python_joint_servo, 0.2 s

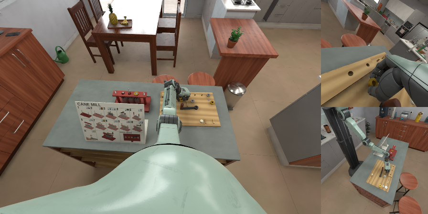R joints -6 39 42 -35 -66 72, 781 -28 44, 0 0 -100, 56 -83 0, 22, tips 20 36 148, 32 77 150, 6 77 150, -14 50 69. Torso joints 797. Base. Head 11 56. Camera 101 13 906, 55 11 -83, 19 -98 0
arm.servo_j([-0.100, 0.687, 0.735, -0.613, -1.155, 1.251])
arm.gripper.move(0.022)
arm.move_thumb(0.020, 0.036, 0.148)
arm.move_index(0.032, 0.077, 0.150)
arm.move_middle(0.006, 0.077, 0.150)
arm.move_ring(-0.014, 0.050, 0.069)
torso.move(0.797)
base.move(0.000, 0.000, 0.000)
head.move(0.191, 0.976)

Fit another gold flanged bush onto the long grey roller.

arm.servo_j([-0.137, 0.625, 0.918, -0.578, -1.237, 1.148])
arm.gripper.move(0.008)
arm.move_thumb(0.024, 0.072, 0.132)
arm.move_index(0.028, 0.057, 0.143)
arm.move_middle(0.007, 0.058, 0.141)
arm.move_ring(-0.014, 0.051, 0.068)
